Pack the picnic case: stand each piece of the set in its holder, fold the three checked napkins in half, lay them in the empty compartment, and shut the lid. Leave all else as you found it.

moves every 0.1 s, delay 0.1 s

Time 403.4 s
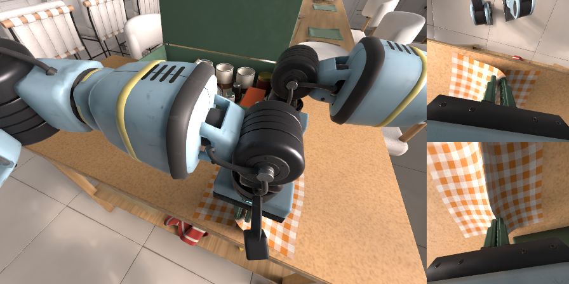C549 R531595318500600500408500539002e600539281 L513594278500600500408500539010e436533291 E500548

R500493500 L500494500
L500497500
hold
hold
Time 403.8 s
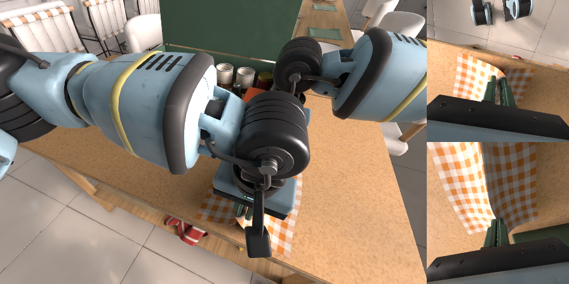C549 R531593318500600500408500539002e600538281 L513591278500600500408500539010e436531291 E500548

R500494500 L500495500
R500488500 L500488500
R500482500 L500481500
R500477500 L500477500
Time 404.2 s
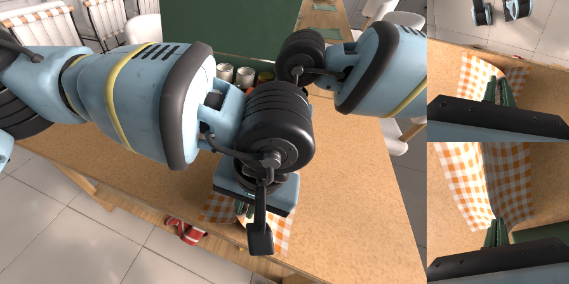C549 R531589318500600500408500539002e600537281 L513588278500600500408500539010e436530291 E500548

R500472500 L501473500
R500470500 L500470500
R499468500e496482499 L499468500e500480495
R498467500e494481499 L498467501e499488497
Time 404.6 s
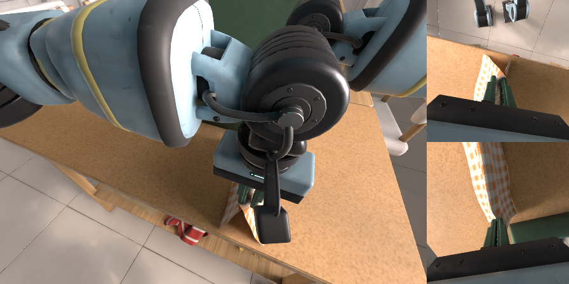C549 R531577318500600500408500539002e599531281 L513575278500600500408500539010e436524289 E500548

R496468502e492483500 L497467502e498483495
R494470504 L494470504
R492469505 L491470505
R489471506 L490472506
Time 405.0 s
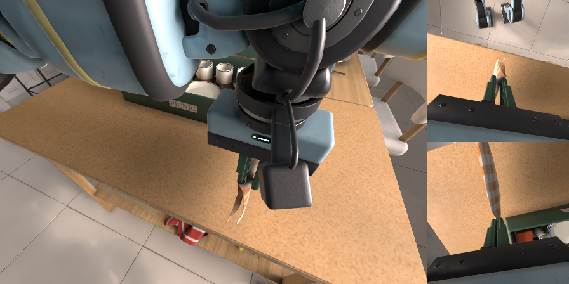C549 R529562319500600500408500539002e595523281 L511561279500600500408500539010e434516287 E500548

R488473507 L488473508
R487475508 L487475508
R486477508 L487477508
R487480508 L487480508
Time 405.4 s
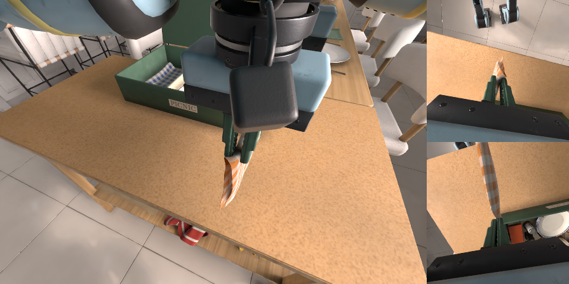C549 R524550322500600500408500539002e588518283 L505549282500600500408500539010e430512285 E500548

R489484507 L488484508
R491487506 L491487506e492493496
R494491504 L494491504
R496495502 L496495502
